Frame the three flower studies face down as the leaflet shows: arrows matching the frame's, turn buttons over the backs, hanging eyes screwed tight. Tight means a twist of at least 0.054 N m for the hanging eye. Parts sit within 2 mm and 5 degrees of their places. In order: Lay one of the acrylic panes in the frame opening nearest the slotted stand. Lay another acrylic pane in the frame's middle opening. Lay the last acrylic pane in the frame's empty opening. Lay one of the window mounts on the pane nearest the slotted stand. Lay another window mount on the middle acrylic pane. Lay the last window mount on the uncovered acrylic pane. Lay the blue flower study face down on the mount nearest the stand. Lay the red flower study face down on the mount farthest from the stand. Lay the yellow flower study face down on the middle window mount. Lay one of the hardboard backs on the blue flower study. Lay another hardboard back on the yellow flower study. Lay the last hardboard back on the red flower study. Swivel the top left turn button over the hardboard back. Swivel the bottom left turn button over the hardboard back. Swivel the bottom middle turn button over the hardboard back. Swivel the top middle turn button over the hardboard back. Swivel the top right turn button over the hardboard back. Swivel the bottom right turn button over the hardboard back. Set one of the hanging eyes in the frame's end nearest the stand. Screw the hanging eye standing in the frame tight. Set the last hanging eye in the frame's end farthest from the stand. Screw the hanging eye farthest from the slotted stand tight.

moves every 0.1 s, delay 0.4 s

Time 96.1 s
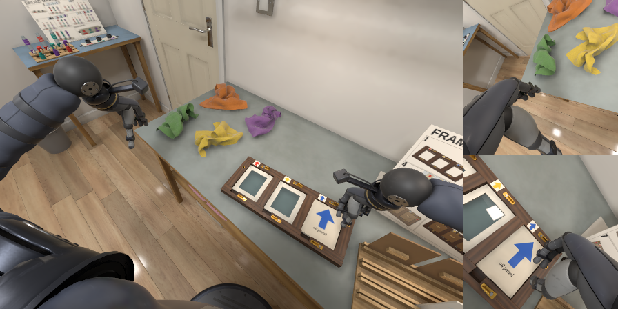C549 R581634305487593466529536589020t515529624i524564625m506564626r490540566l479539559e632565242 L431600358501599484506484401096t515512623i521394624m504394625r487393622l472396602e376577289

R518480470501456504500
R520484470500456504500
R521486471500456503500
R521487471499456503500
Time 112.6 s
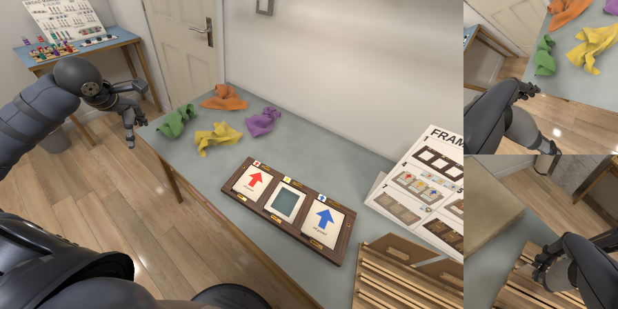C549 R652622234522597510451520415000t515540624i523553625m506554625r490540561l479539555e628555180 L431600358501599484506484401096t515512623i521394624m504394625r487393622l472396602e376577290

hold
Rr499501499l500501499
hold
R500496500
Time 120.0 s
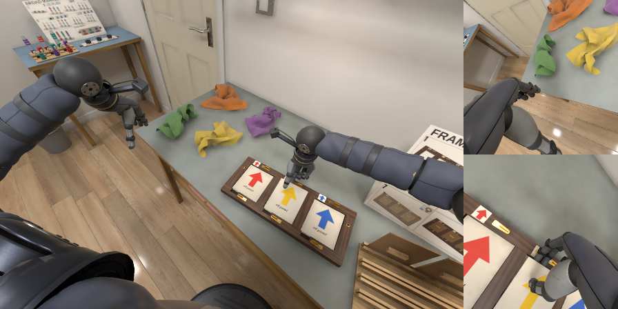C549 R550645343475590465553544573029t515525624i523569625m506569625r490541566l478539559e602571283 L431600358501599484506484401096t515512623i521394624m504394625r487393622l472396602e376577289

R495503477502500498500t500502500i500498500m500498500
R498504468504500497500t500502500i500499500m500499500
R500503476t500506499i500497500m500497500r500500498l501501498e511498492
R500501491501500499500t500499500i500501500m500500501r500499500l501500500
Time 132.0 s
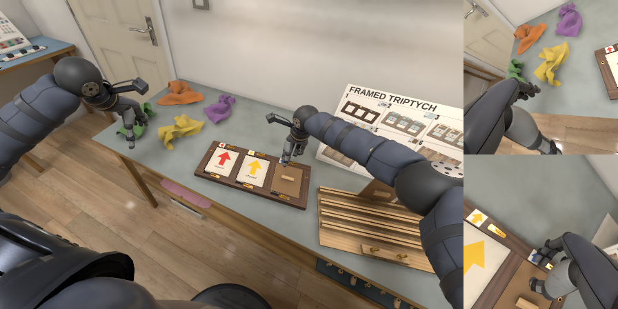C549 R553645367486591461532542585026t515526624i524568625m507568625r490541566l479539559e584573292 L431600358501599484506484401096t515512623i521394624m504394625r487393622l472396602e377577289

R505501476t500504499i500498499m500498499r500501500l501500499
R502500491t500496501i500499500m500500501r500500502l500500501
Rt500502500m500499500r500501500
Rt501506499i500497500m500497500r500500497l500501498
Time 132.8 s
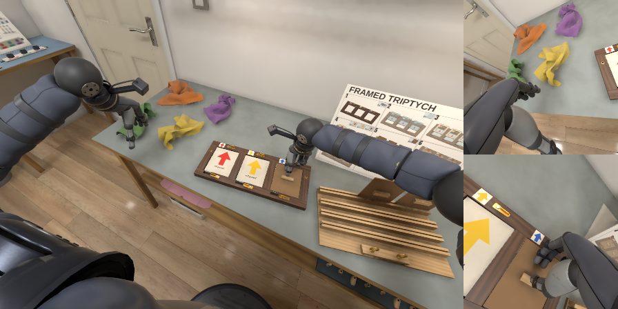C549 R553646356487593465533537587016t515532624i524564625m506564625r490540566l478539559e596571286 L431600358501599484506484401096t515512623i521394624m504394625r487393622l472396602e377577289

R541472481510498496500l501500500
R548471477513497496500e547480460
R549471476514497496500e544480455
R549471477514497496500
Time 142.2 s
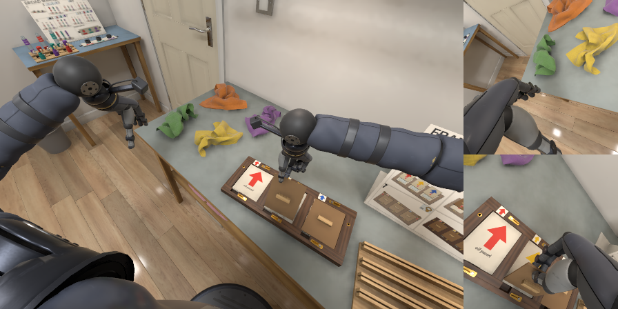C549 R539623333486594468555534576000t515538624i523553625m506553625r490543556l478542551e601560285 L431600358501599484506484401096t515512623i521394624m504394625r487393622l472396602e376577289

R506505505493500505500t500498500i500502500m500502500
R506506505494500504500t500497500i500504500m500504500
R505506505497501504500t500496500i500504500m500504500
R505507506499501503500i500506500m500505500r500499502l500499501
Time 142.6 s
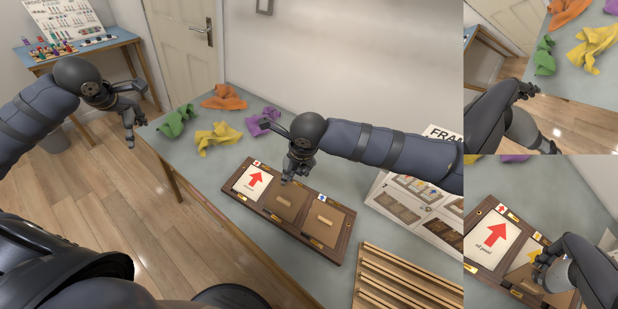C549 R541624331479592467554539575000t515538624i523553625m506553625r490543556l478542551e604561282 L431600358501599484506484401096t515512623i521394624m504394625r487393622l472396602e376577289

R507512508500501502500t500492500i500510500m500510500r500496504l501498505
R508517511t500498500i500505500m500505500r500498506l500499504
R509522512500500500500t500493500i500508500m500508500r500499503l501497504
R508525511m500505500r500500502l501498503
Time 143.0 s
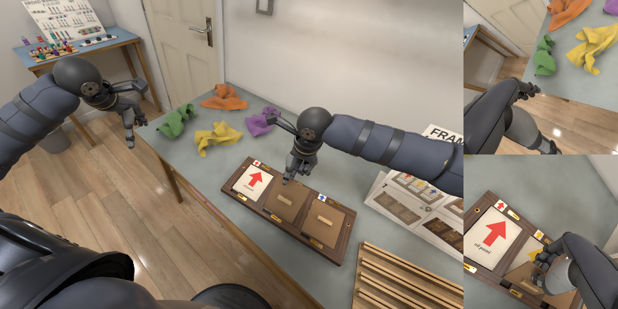C549 R543626333472587460551549571007t515534624i523556625m506557625r490543556l478542551e605564282 L431600358501599484506484401096t515512623i521394624m504394625r487393622l472396602e376577289

R506529509503500498500r500500502l501499504
R505531508505500497500
R505520507504500497500r500500502e497505501
R507507508503500498500r500500502
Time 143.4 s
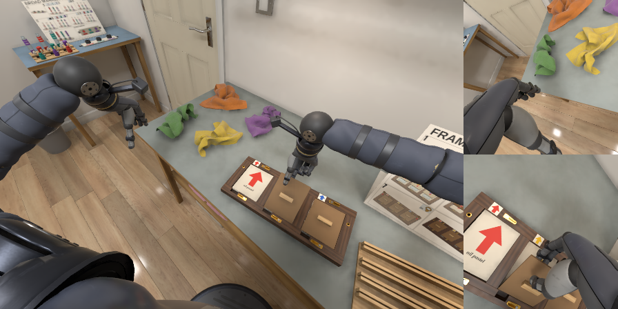C549 R546633338470587459551550570021t515529624i523565625m506565625r490541561l478540555e604568282 L431600358501599484506484401096t515512623i521394624m504394625r487393622l472396602e376577289

R507500509503500498500r500500502
R506501508t500502500i500498500m500498500r500500502
R504501506501500499500t500504500i500499500r500500501
R501501502t501509498i500497499m500497499r500500498l500500498
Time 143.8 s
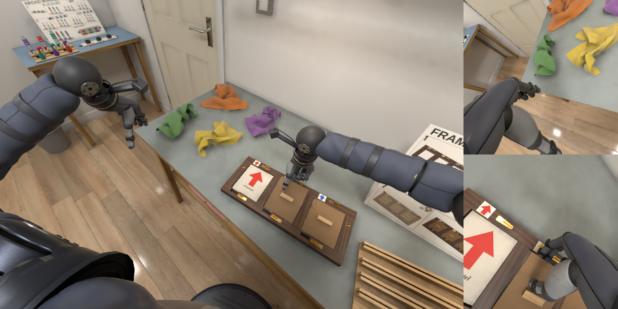C549 R549644341473589463552546572029t515525624i523569625m506569625r490540563l479539559e602572282 L431600358501599485506485401096t515512623i521394624m504394625r487393622l472396602e376577289

R497501496t500502500i500498500m500498500r500500501l500500501
R495502490501500500500t500501500i500499500m500499500r500500501l500500501
R495502477503500498500t500504499i500498500m500498500r500500499l500500499
R497501468504500497500t500499500i500501500m500500501r500500501l501500500
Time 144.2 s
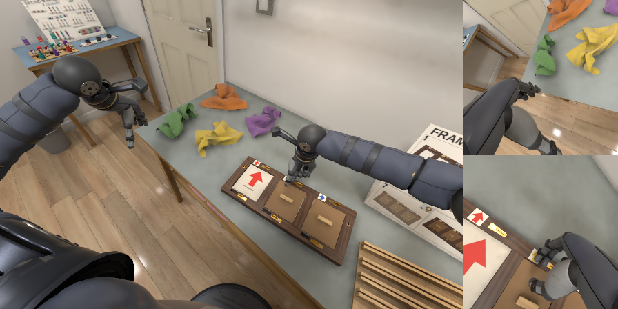C549 R551645345475590465553543573027t515526624i523568625m506568625r490540566l479539559e602572283 L431600358501599484506484401096t515512623i521394624m504394625r487393622l472396602e376577290

R499500476503500498500t500504500i500498500m500498500r500500499l500500499
R500500491t499497501m500499500r500500501l500500501
Rt500501500i500499500m500498499
Rt500497500m500500501
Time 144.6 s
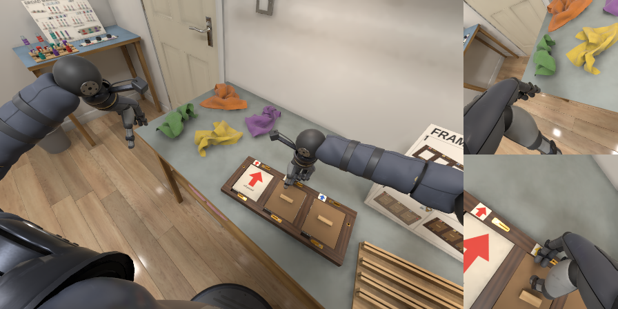C549 R550646340477591467553540574020t516530624i523566625m506566625r490540565l479539559e604572281 L431600358501599484506484401096t515512623i521394624m504394625r487393622l472396602e376577289

R501498499
R508491494t500498501
R517484488501500500500e517487488
R530480479503500498500m500500499e529482476
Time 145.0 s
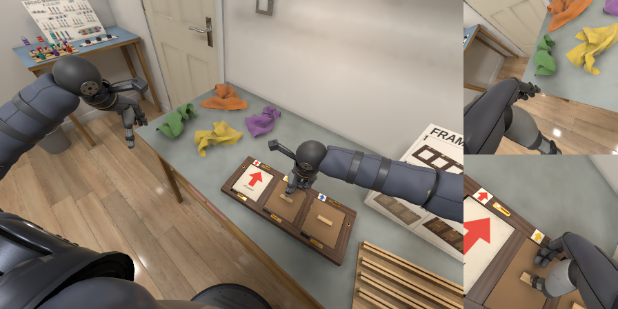C549 R549646334478593470554537575018t515531624i523564625m506564625r490540565l479539559e607572278 L431600358501599484506484401096t515512623i521394624m504394625r487393622l472396602e376577290

R542480470505499496500e537483463
R548480465506498496500e539486453
R549481463506498496500e537485447
R549483463506499495500e533488442
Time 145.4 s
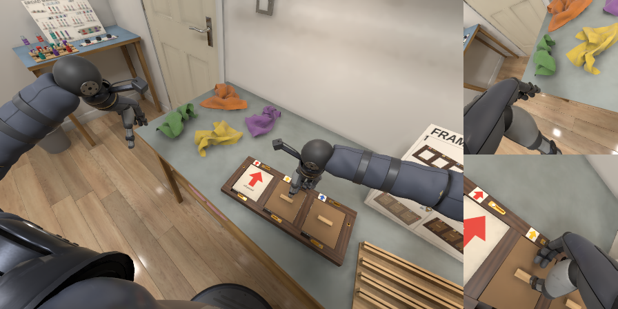C549 R552643333478593470554537575021t515529624i523565625m506565626r490540566l479539560e610570276 L431600358501599484506484401096t515512623i521394624m504394625r487393622l472396602e376577289

R548484463506499495500e528488438
R548485464507498495500e524489431
R549486464507498496500e517492426
R550486463506498496500e509492424
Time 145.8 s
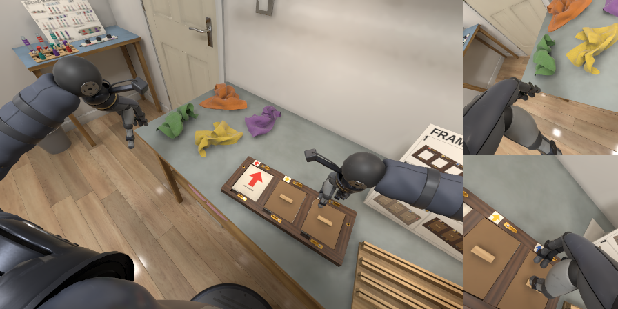C549 R572634318484596478555527579021t515529625i523565625m506564625r490540566l479539560e626563257 L431600358501599484506484401096t515512623i521394624m504394625r487393622l472396602e376577290

R550487463506498495500
R550487463507499495500
R550488463507499496500
R550488463507499496500
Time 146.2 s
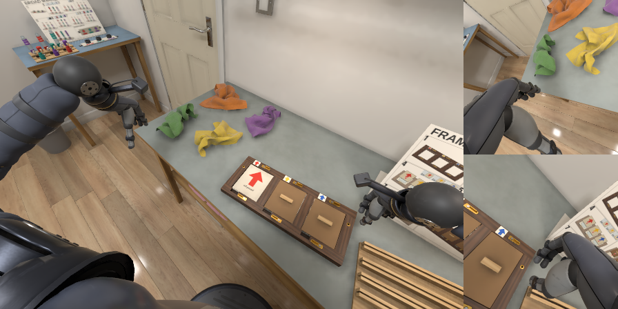C549 R594627302492599489554514583021t515529625i523565625m506564625r490540566l479539560e636559227 L431600358501599484506484401096t515512623i521394624m504394625r487393622l472396602e376577289

R550488463507499495500
R550488462507498495500
R550488463507498496500e467497448
R550490463507499496500e467497458
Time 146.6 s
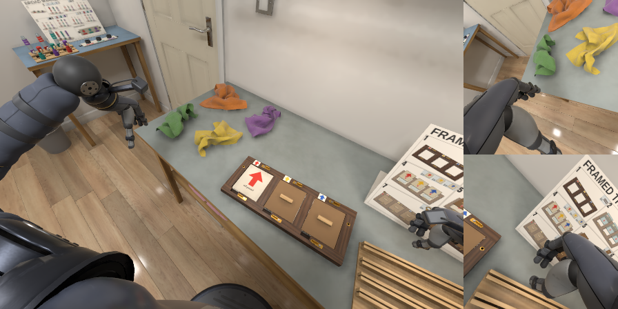C549 R615622287498600499553502585021t515529625i523565625m506564625r490540566l479539560e633557193 L431600358501599484506484401096t515512623i521394624m504394625r487393622l472396602e376577290

R547492466506499496500e473495468
R535497474504499497500
R522502485
R510503494
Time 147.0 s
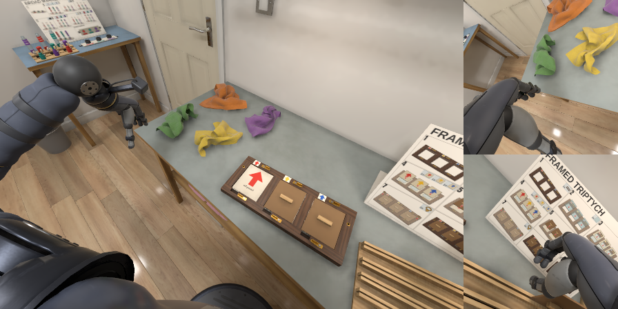C549 R637617271505599509550490586021t515529625i523565625m506564625r490540566l479539560e620555167 L431600358501599484506484401096t515512623i521394624m504394625r487393622l472396602e376577290

hold
hold
hold
hold
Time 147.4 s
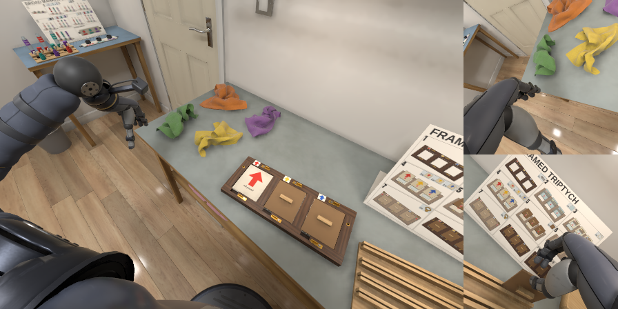C549 R651615261509598516549482585021t515529625i523565625m506564625r490540566l479539560e612553158 L431600358501599485506485401096t515512623i521394624m504394625r487393622l472396602e376577290

R499509500t500504500i500497501m500497501
R499516500
R499517500t500501500i500499500m500499500
R499513501t500506499i500498499m500497499l500500499
R500507500t500504500i500495500m500495500l501500500
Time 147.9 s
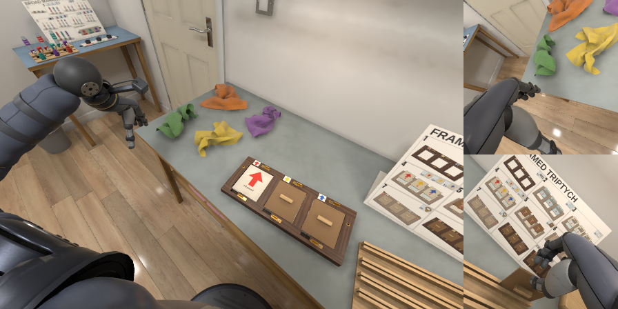C549 R653616260509598515549482585021t515529625i523565625m506564625r490540566l479539560e612553158 L431600358501599484506484401096t515512623i521394624m504394625r487393622l472396602e376577290

R500502500t500505500m500495500
Rt500504500i500495500m500495500
Rt500505500i500494500m500494500
Rt500505500i500494500m500495500
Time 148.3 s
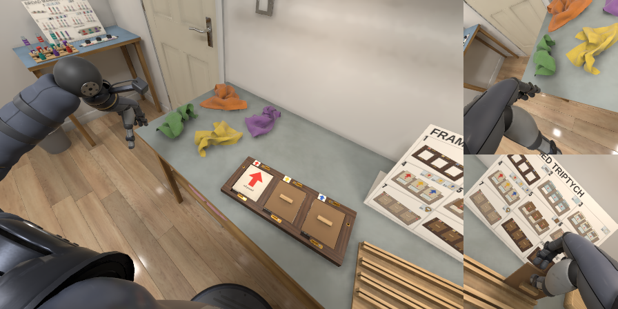C549 R652622260509598515549482585015t515533625i523562625m506562625r490540566l479539559e613554159 L431600358501599484506484401096t515512623i521394624m504394625r487393622l472396602e376577289

Rt499500500i500494500m500499500
R500500500499500501500t500506498i499498499m500497498
Rt501512495i499496497m499495497r500500497l500500498
R500501500500500500500t502517493i498494496m499493496l500500497
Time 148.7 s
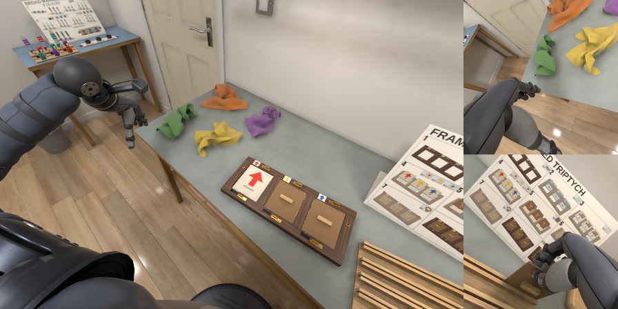C549 R653623260509598515549482585004t515538625i523557626m506556625r490540566l479539559e613554159 L431600358501599484506484401096t515512623i521394624m504394625r487393622l472396602e376577289

Rt502515494r500500497
Rt502515495i498492497m500492497r500500497l501500497
R500499500r500500497
Rr500500497l501501498
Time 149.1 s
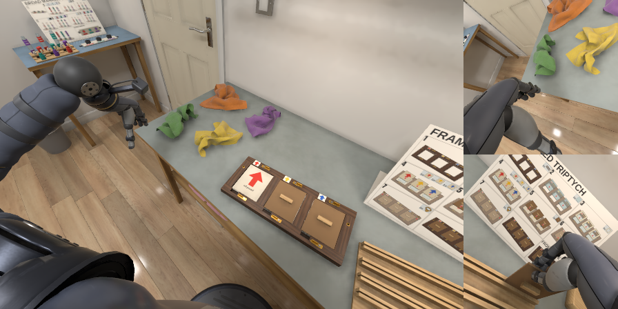C549 R652622260508599515549483586000t515539625i523554627m506554626r490540565l479539559e614554159 L431600358501599484506484401096t515512623i521394624m504394625r487393622l472396602e376577289

Rm499492496r500500497l500500498
R500499500
R500492500r499501498l500500498
R500485500
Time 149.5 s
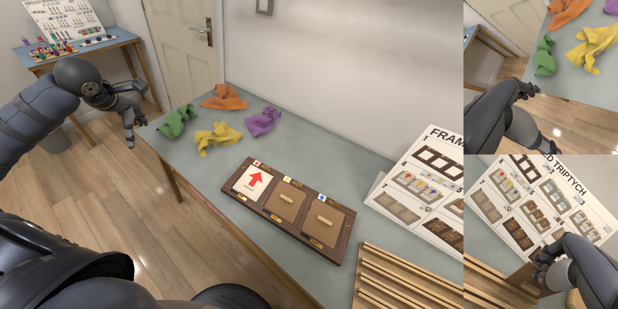C549 R652623260508599515549483586000t515540624i523554626m507554626r491540561l479539555e614554159 L431600358501599484506484401096t515512623i521394624m504394625r487393622l472396602e376577289

R500478499e495497495
R497474499r500501499l500501499e493499493
R487479503499501500500
R475488510497501501500
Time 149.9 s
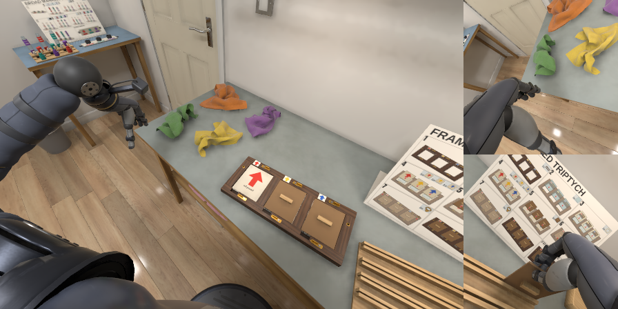C549 R652622260508599515549483586000t515540624i523554626m506554626r491540559l479539553e613553159 L431600358501599484506484401096t515512623i521394624m504394625r487393622l472396602e376577289

R464495525496501501500r500501499l500501499
R456501539495501502500
R453503545494501502500
R453502545494501501500
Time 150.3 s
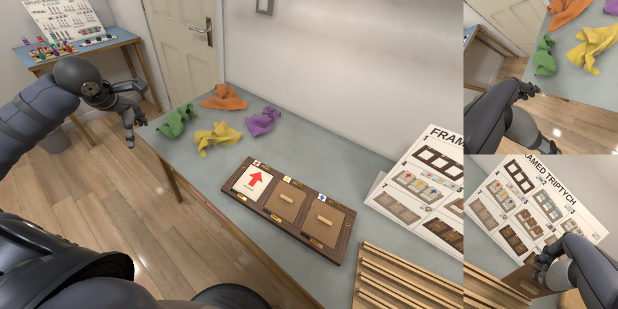C549 R652612260508599515549483585000t515540624i523554626m506554626r490541557l479540552e611553157 L431600358501599484506484401096t515512623i521394624m504394625r487393622l472396602e376577290

R452502544494501501500
R450502542494501502500
R449502541494501502500
R448502540494501502500e515502586
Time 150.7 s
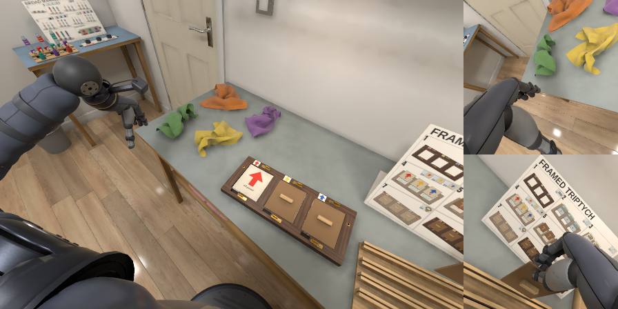C549 R633611274506600507551491586000t515540624i523554626m506554626r490542556l478541551e622554169 L431600358501599485506485401096t515512623i521394624m504394625r487393622l472396602e376577290

R447502539494501502500e505498588
R447501539494501501500
R446502538494501501500
R446502537494501502500
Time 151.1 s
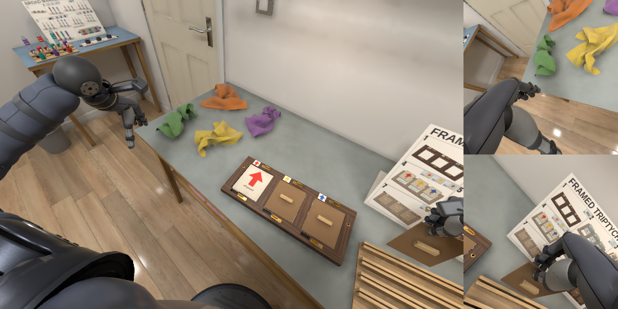C549 R612612292504600498552499585000t515540624i523554626m506554626r490542556l478541551e635557200 L431600358501599485506485401096t515512623i521394624m504394625r487393622l472396602e376577290

R446502536494501502500e470500574
R445502536494501502500e465498568
R445501536495501502500
R445501536495501502500
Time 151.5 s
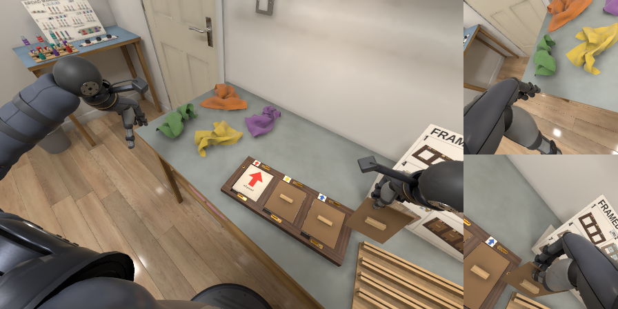C549 R589613309502599489554508584000t515540624i523554626m506554626r490542556l478541551e634557237 L431600358501599485506485401096t515512623i521394624m504394625r487393622l472396602e376577289

R445502535495501502500
R446503535494501502500
R446502535494501502500e445500539
R445502535495501502500
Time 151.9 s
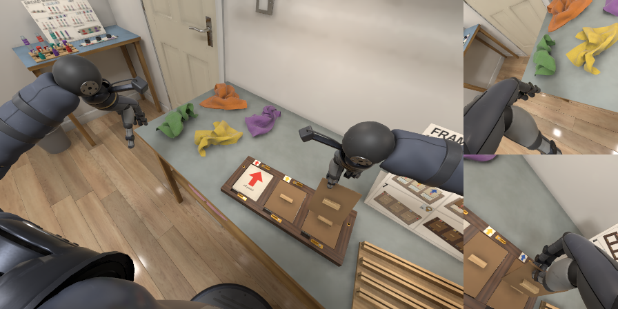C549 R566614324498598480555517581000t515540624i523554626m506554626r490542556l478541551e620557267 L431599358501599485506485401096t515512623i521394624m504394625r487393622l472396602e376577290

R445502535496501502500
R448502533495501502500
R460501526496501501500
R474501517498501501500
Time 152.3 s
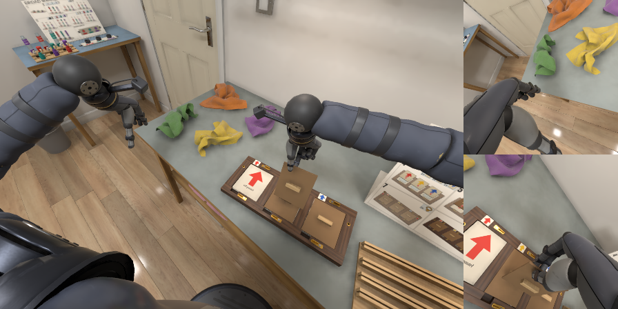C549 R542615339495596471556527578000t515540624i523554626m506554626r490542556l478541551e597559287 L431599358500599484506484401096t515512623i521394624m504394625r487393622l472396602e376577289

R488500509
hold
hold
hold
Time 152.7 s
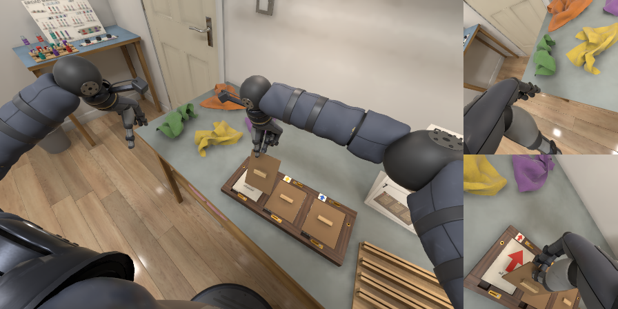C549 R521616352492593463557534575000t515540624i523554626m506554626r490542556l478541551e571560297 L431600358501599484506484401096t515512623i521394624m504394625r487393622l472396602e377577289

hold
hold
R495506496501497500500
R490512493501494500500e499503500
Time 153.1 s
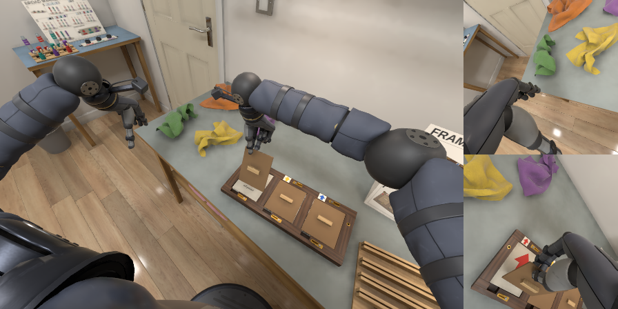C549 R517616355492593463557535575000t515540624i523554626m506554626r490542556l478541551e566560298 L431600358501599485506485401096t515512623i521394624m504394625r487393622l472396602e376577290

R489514494500495500500
R492512497499498501500
R494509499
R496505500
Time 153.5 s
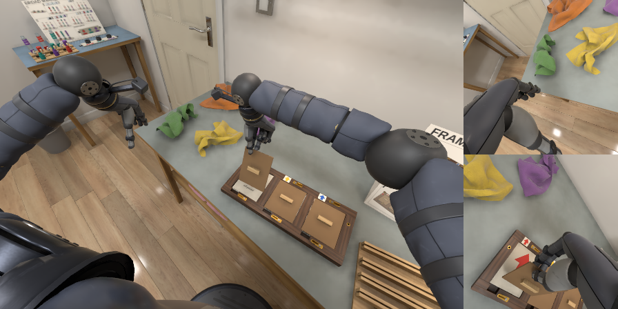C549 R517617354492593464556534576000t515540624i523554626m506554626r490542556l478541551e567561298 L431600358501599484506484401096t515512623i521394624m504394625r487393622l472396602e376577289

R496502501
R497500502500501501500
R500500499502501503500
R504500495503502505500
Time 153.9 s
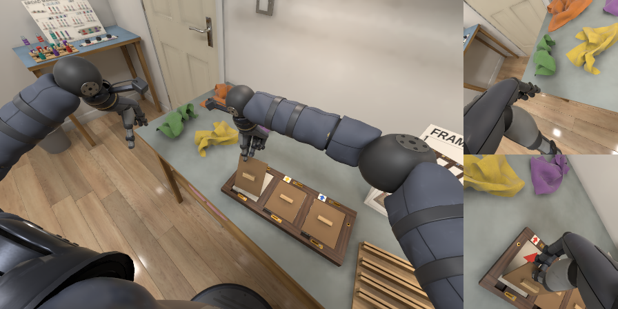C549 R513622353493593463552535578000t515540624i523554626m506554626r490542556l478541551e565563298 L431600358501599484506484401096t515512623i521394624m504394625r487393622l472396602e377577289

R507501492504503506500
R506502491504503506500
R504502493501502504500
R503503497497501503500t501512496i499494498m500495498r500501500
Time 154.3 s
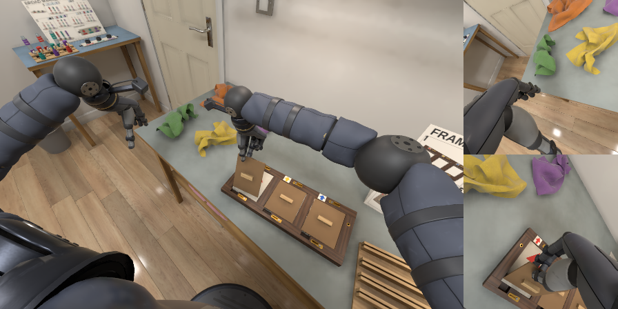C549 R511623353492593463552535578000t515540624i523554626m506553625r490542556l478541551e565564298 L431600358501599484506484401096t515512623i521394624m504394625r487393622l472396602e377577289

R504505502494500504500t500504499i500498499m500498499
R506505505493500505500t500499500i500501500m500501500r500499500
R506506505493500505500t500498500i500502500m500502500r500499500
R506506505494500505500t500497500i500503500m500503500
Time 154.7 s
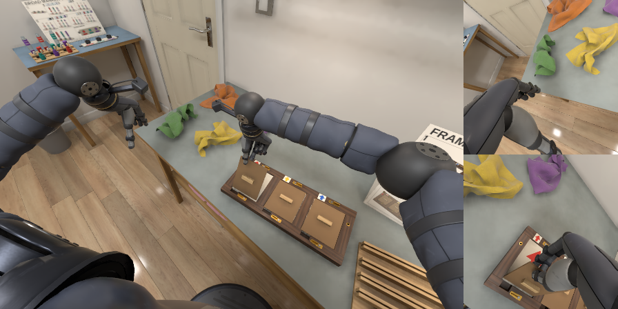C549 R513623350482593469552535578000t515540624i523554626m506553625r490542556l478541551e573566297 L431600358501599485506485401096t515512623i521394624m504394625r487393622l472396602e376577290

R505506505497502504500t500496500i500504500m500504500
R506507506499505503500r500499502l500499501
R507511509t500491500i500510500m500510500r500497503l501498505
R509517511t500498500i500503500m500503500r500499506
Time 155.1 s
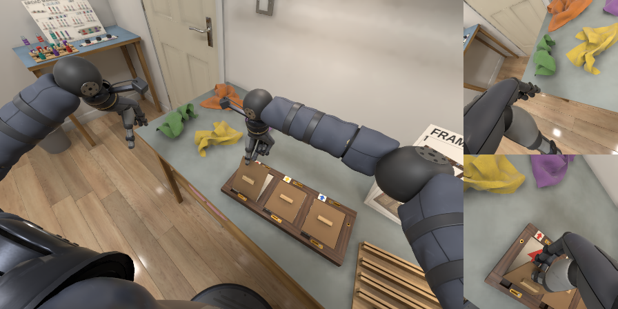C549 R515625351476589461550546574003t515538625i524555626m506555626r490542556l478541551e574568296 L431600358501599484506484401096t515512623i521394624m504394625r487393622l472396602e376577289

R508522511t500491500i500509500m500509500l500499503
R508525511501500499500r500500503l500500502
R507529509503500498500r500500502l500500502e494509499
R506531508505500497500r500500502
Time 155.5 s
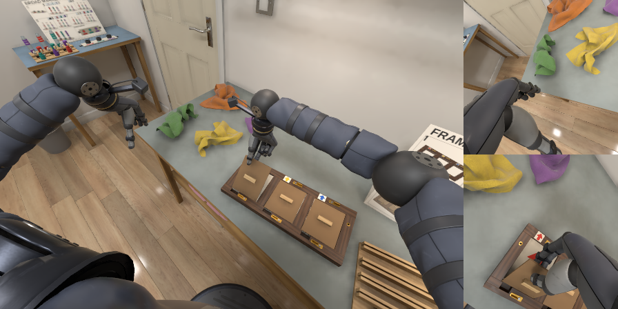C549 R518628354470586459551550570013t515533625i524561626m506561626r490540558l478540552e573571296 L431600358501599484506484401096t515512623i521394624m504394625r487393622l472396602e376577290

R505520508505500497500r500500502l500500502
R506507508503500498500r500500502
R507500509503501498500l500500502
R507500508t500503499i500498499m500499499
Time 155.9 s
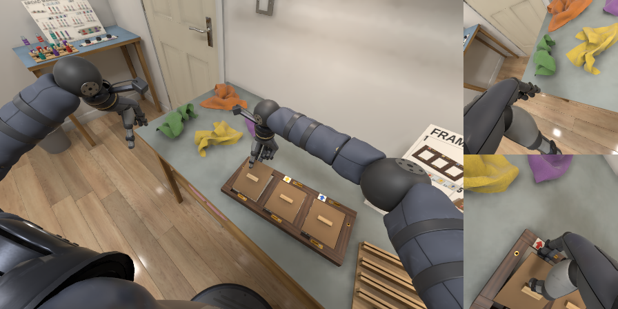C549 R521638359471587459551550570029t515525625i524569626m507569626r490540563l478539556e570575295 L431600358501599484506484401096t515512623i521394624m504394625r487393622l472396602e376577289

R504501506t500507499i500495499m500496499l501500500
R501501502501500500500t501511497i500494498m500494498r500500497l501500497
R497502496t500502500i500498500m500497500r500500501l501500500
R495502490t500500501r500500501l500500501
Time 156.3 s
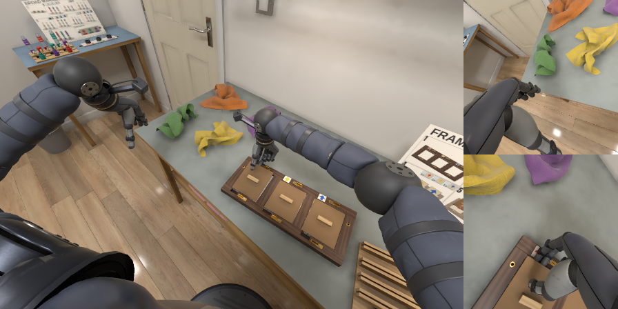C549 R524645363475590465553543573031t515524625i524570626m507570626r490540565l478539559e569577295 L431600358501599484506484401096t515512623i521394624m504394625r487393622l472396602e376577289

R496501478502500498500t500503500i500499500m500499500r499501500l500500501
R498501468504500497500t500499500i500501500m499500500r499500501l500500501
R499501475503500498500t500505498i500497499m500496499r500500499l500500499
Rt499497501i500500501m500500501r500500501l500500501
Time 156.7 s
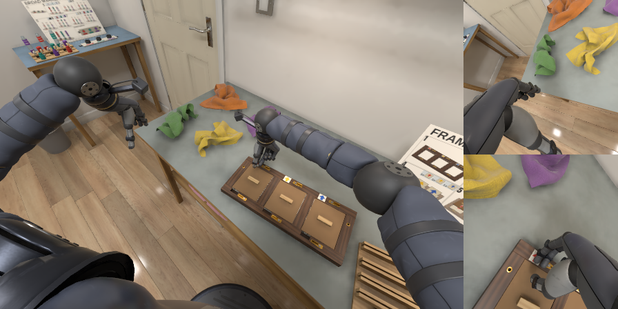C549 R524646364475591466553542573017t516532623i524564624m506565624r491540564l479539558e568577295 L431600358501599484506484401096t515512623i521394624m504394625r487393622l472396602e376577289

hold
Rt500496501
R503499502501500499500e502494501
R520492515510500493500
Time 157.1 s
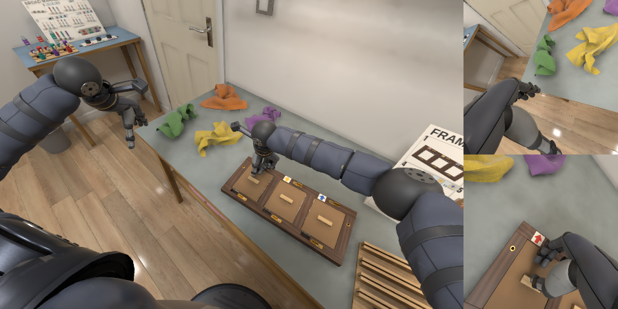C549 R523646354478593470555537575018t515532623i524565625m506564624r490540565l479539559e577578293 L431600358501599484506484401096t515512623i521394624m504394625r487393622l472396602e376577290

R536487529519499487500
R539490531520499485500
R534497527518500487500
R520507516511500492500
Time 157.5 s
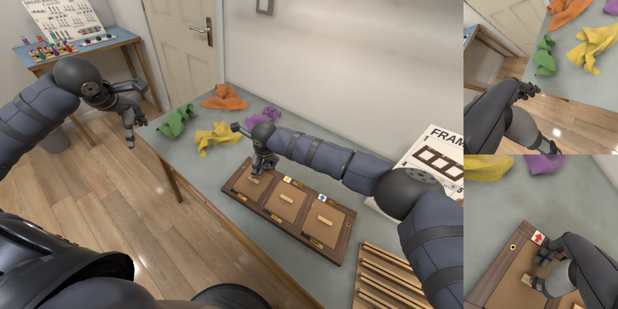C549 R524646354478593470555537575020t515529624i524565626m506564625r490540566l479539560e578577293 L431600358501599484506484401096t515512623i521394624m504394625r487393622l472396602e377577289

R506514504
R496512493
R492504487e502500499
R489500486e501497500
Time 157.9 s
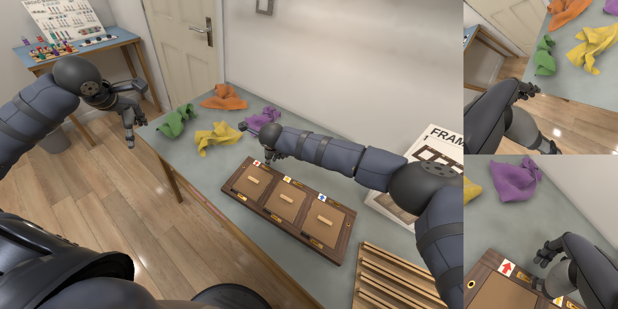C549 R539643367498600496558505581020t515529624i524565626m506564626r490540566l479539560e582573293 L431600358501599484506484401096t515512623i521394624m504394625r487393622l472396602e376577289

R487500489
R485500494
R486500498t500498501
R491500500
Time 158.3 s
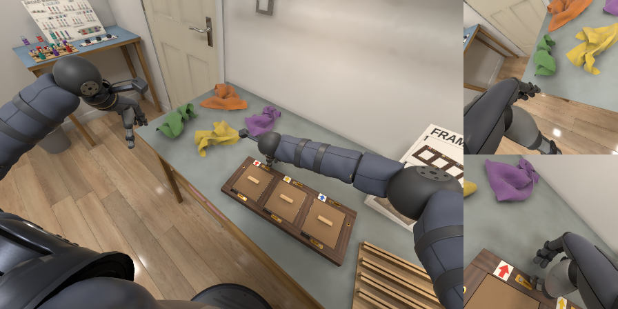C549 R539647366500600500558500581019t515530624i524565626m506564626r490540566l479539560e582575292 L431600358501599484506484401096t515512623i521394624m504394625r487393622l472396602e376577289

R496498501
R500490500
R499483496
R485487481498500502500t502500500
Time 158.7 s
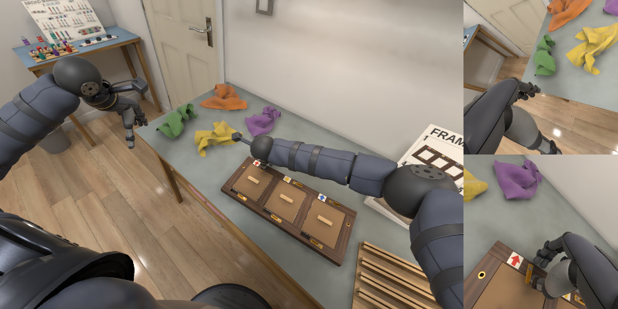C549 R534647363500600500558500581020t515530624i524565626m506564626r490540566l479539560e579576293 L431600358501599484506484401096t515512623i521394624m504394625r487393622l472396602e376577289

R468495464496500503500t500501500e497499501
R459499456494500503500e489502503
R458499455494500503500
R458500454494500504500e485525497
